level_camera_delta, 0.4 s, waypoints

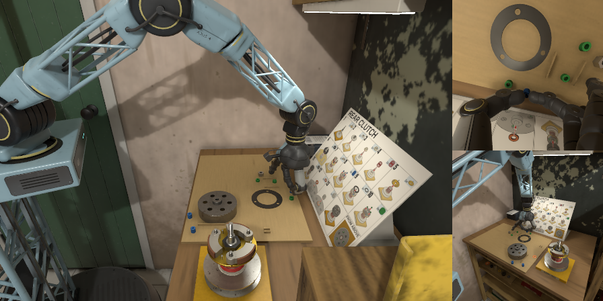R 203 545 761, 1 100 0, -20 0 98, 5, tips 0 -17 158, 30 114 165, 0 12 160, -30 116 164. Camera 570, -2 46 89, 100 4 0

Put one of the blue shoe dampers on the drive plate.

R500497500501500500495t500502498i500492505m500495497r500496504
